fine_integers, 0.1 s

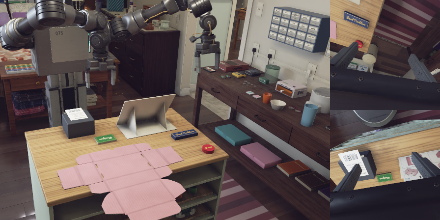R 312 41 191, 0 0 -100, 0 100 0, 110. L 535 484 295, 17 3 -98, -15 99 1, 110. Base. Camera 1722 -447 771, -77 47 -43, 49 87 7
31215,4068,19086,3,31414,47,11000,53526,48386,29542,-2198,29583,280,11000,0,0,0

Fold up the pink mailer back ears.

31243,4203,19066,0,31415,42,11000,53538,48578,29456,-2205,29579,264,11000,-21,0,0
